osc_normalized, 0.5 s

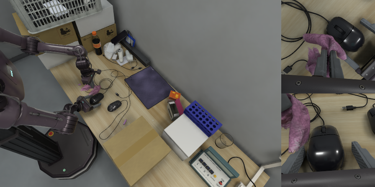R 403 -2 15, 86 19 -47, 22 -98 0, 88. L 431 68 93, 2 -14 -99, -68 -73 9, 5. Base. Camera 341 -658 1080, 30 43 -85, 85 -53 3

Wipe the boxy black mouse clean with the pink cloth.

[-0.261, -0.058, 0.133, -0.010, 0.005, 0.007, -0.61, -0.002, 0.009, 0.003, 0.000, 0.000, 0.000, 0.92, 0.001, 0.001, 0.001]
